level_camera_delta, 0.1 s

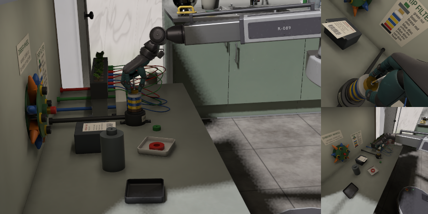R -115 546 1756, 1 100 0, -98 1 -22, 24, tips 14 27 122, 24 67 123, 6 65 122, -8 29 65, -17 31 57. Camera 1486, -1 33 94, 100 2 0

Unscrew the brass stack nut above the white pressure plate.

R500500497499445501485t505527489i498483496m500488495r500500498l501499501
